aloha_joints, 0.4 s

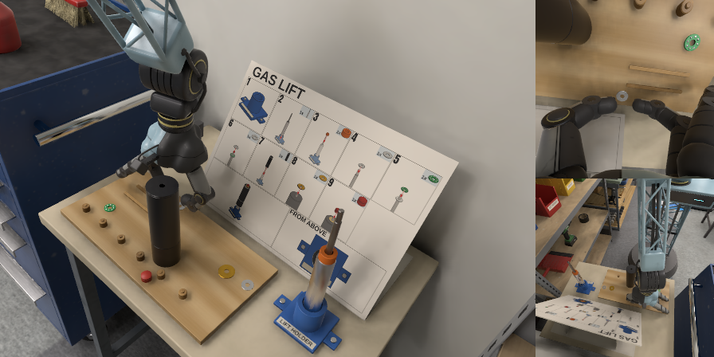R joints 15 58 21 94 -33 34 -76, 766 -1 793, 0 1 -100, -18 98 1, 23, tips 0 -24 158, 30 125 157, 0 22 160, -30 125 157. Torso joints 561. Camera 414 -522 1393, 58 49 -65, 71 -69 11
[0.267, 1.015, 0.372, 1.639, -0.567, 0.600, -1.333, 0.15, 0.000, -0.024, 0.158, 0.030, 0.125, 0.157, 0.000, 0.022, 0.160, -0.030, 0.125, 0.157, 0.561]

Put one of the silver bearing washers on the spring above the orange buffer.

[0.263, 1.038, 0.365, 1.626, -0.573, 0.589, -1.333, 0.15, 0.000, -0.025, 0.158, 0.030, 0.125, 0.157, 0.000, 0.022, 0.160, -0.030, 0.125, 0.157, 0.561]
